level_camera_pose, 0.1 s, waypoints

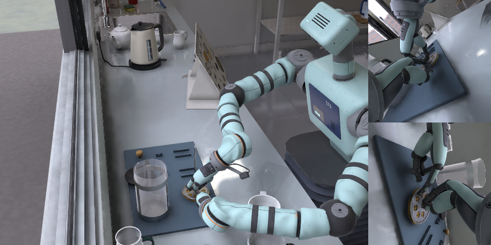R 23 850 990, -25 89 38, -84 0 -54, 1, tips 15 33 104, 19 42 104, 6 50 105. L 41 880 912, -6 94 33, 37 33 -87, 0, tips 28 -66 79, 24 -93 101, 5 -34 54. Base. Camera 889, -1 52 85, 100 2 0
R506712497475589538416500446001t500500500i500500500m500500500 L510720478494594533537533413000t500500500i500500500m500500500 B500500500

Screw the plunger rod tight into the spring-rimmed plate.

R505713498471589535422500437005t499498500i500503500m500503500 L510721478493595531538532413000t500499499i499510503
